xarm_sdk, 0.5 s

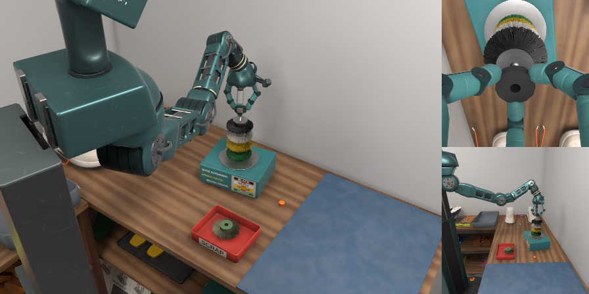R 604 313 1070, 0 0 -100, -97 24 0, 32, tips 0 -24 152, 20 12 152, -22 13 152. Base. Camera -193 -639 1839, 48 64 -60, 80 -60 0
arm.set_servo_cartesian([604.3, 312.8, 1070.4, -179.9, -0.3, -104.0])
arm.set_gripper_position(184)
arm.move_thumb(0.0, -24.2, 151.6)
arm.move_index(20.4, 11.8, 151.9)
arm.move_middle(-21.7, 12.5, 152.2)
base.move(0.0, 0.0, 0.0)

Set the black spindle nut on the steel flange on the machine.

arm.set_servo_cartesian([604.2, 313.0, 1063.8, -179.9, 0.0, -104.0])
arm.set_gripper_position(100)
arm.move_thumb(0.0, -9.5, 144.9)
arm.move_index(0.4, 1.8, 141.9)
arm.move_middle(-0.7, -0.5, 141.3)
base.move(0.1, 0.0, 0.0)
